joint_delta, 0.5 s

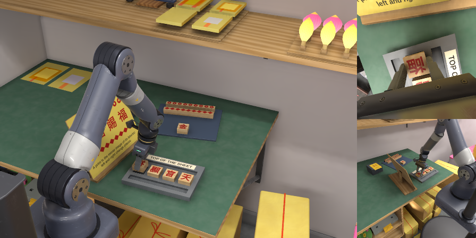R joints 6 50 94 21 40 -117, 487 8 56, -1 24 -97, 100 7 0, 45. Torso joints 528. Base. Camera -640 -663 1109, 76 35 -55, 41 -91 0

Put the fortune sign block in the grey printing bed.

R500523498509481488491 B500500500
